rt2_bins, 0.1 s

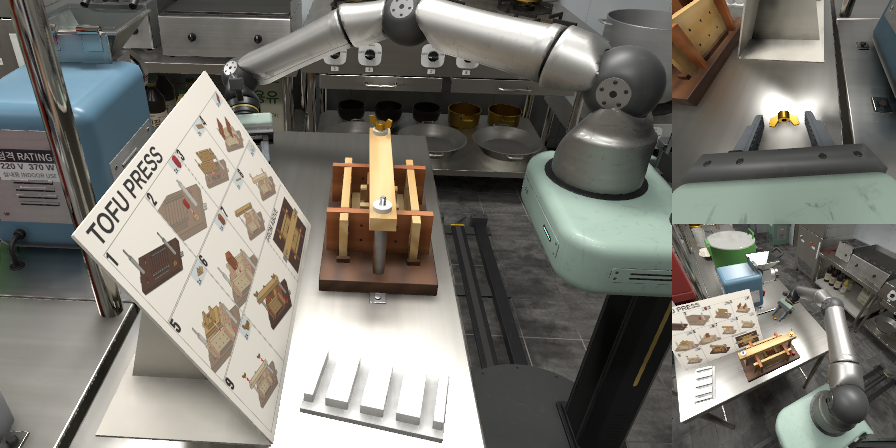R 656 -70 16, -18 80 -57, 98 22 0, 58. Camera 443 861 522, 4 -83 -55, -100 -5 1

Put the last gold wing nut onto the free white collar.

0 128 128 128 128 128 128 213
